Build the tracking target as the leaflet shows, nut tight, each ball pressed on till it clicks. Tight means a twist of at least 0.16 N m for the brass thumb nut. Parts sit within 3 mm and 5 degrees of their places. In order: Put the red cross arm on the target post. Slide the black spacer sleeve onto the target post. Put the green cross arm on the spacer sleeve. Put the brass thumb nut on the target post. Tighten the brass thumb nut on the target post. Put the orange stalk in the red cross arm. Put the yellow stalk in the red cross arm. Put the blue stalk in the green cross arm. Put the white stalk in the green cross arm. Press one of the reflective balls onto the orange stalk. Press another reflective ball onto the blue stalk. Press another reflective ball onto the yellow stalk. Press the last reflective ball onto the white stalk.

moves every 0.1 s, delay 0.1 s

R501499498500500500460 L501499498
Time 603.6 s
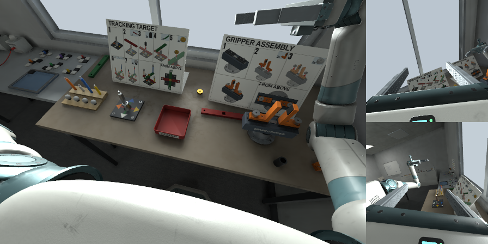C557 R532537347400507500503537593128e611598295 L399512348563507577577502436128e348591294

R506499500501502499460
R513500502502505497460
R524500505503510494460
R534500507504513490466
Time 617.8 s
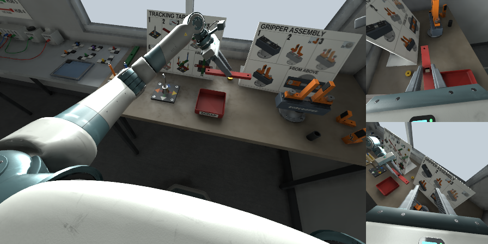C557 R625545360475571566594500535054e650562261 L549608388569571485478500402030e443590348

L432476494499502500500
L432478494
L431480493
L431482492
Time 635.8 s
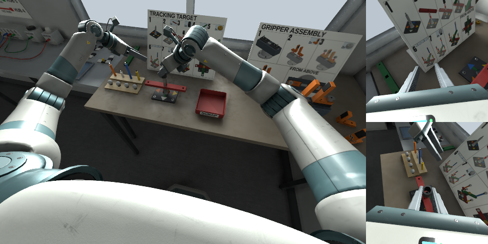C557 R471609387450575543566500575028e574585318 L440616432553571546566500425052e374592325

R501525498
R500529498
R500526498
R500520498
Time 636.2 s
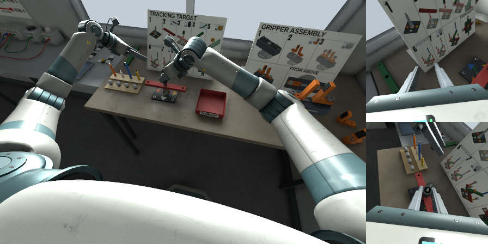C557 R471618387450575543566500575028e575591316 L440616432553571546566500425052e374592325

R500511498
hold
hold
hold
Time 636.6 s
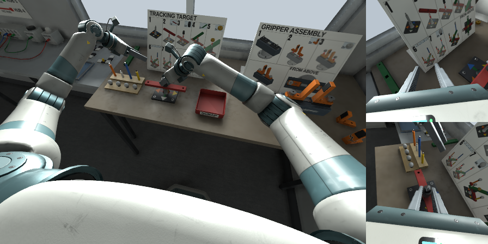C557 R471621387450575543566500575028e575592315 L440616432553571546566500425052e374592325

hold
R500499498500500500526
hold
hold
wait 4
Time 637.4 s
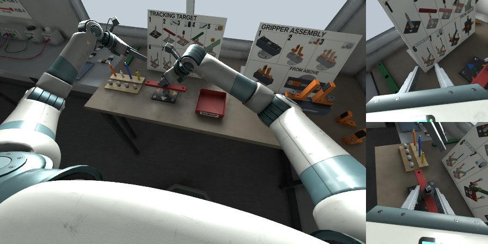C557 R471622387450575543566500575054e574592315 L440616432553571546566500425052e374592325

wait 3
R507489494 L494498507501496500500
R514479488 L486497516501491500500
R521469483500501500500 L476497527501485499500
R526466480500502500500 L469498535502481499500
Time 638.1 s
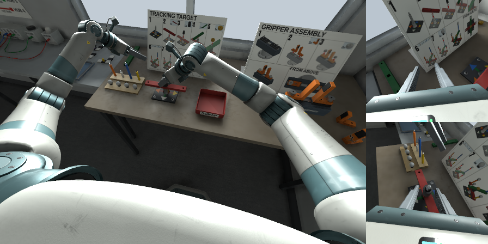C557 R474618385451575544566500575054e579591315 L437615436551571550570500429052e375591326

R534470484500504500500 L463503542502478499500e514501511
R541477490500506501500 L460507545502477499500e518502513
R552488499500508501500 L458512547502476499500
R562495506500510501500 L457515547503476500500
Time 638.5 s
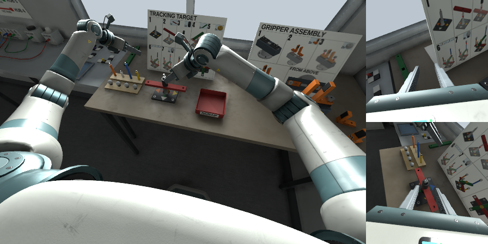C557 R485608381453575546570500572054e589588312 L425617450538569561585499448052e380591329

R568499511501511501500 L458518545503477500500
R570499514501512501500 L462519541503478501500
R570497515501512500500 L471519532502482501500
R571494515501512500500 L481516523502487501500
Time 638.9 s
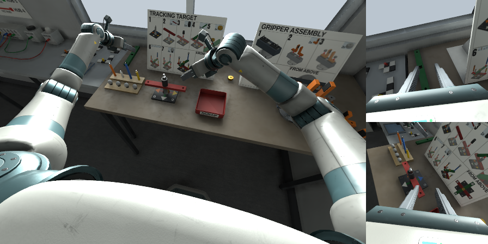C557 R507608384458574553578500562054e604589305 L411623466522567571596500471052e387590335

R571490514501513500500 L490510513
R571488513501513501500e535490480 L497504505501496500500
R570485512501513501500
R570483512501512500500
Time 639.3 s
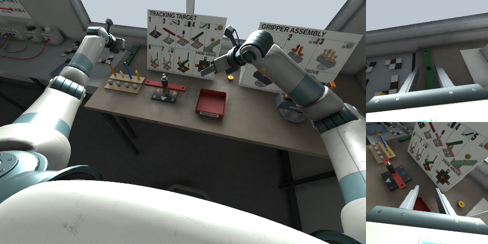C557 R531605389466573559587500550054e616586297 L407627470516567573598500479052e390590336

R570482511501512500500
R571483511501512500500
R571485511501513500500
R572486511501513500500
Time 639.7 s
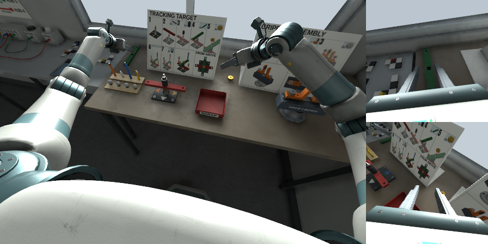C557 R551600392473572563592500539054e624583292 L407627470515567573598500480052e390590336

R571488511501513500500
R571490512502513500500
R568492511502512500500
R564494510501511500500
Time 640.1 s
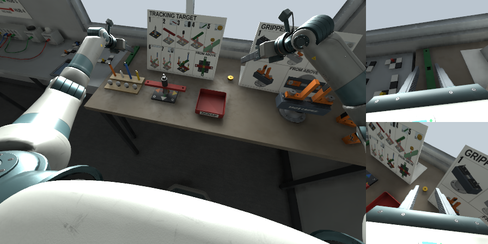C557 R578596397484571568597500523054e633579284 L407627470515567573598500480052e390590336

R552495507501509500500
R538496505501507500500
R522497503
hold
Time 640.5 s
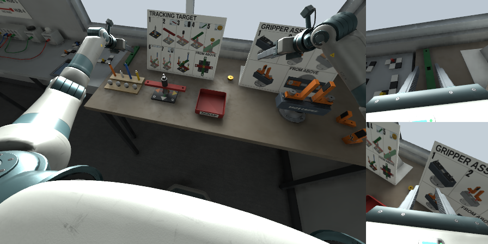C557 R594595399490571570599500513054e636578280 L407627470515567573598500480052e390590336

hold
R501499499
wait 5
R499499499 L501498499
hold
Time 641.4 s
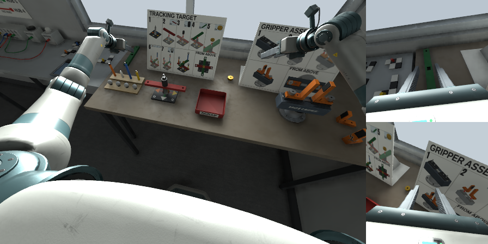C557 R596595400491571570599500512054e636578280 L407627470515567573598500480052e390590336

hold
hold
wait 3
L502506502500499500500
L505513505
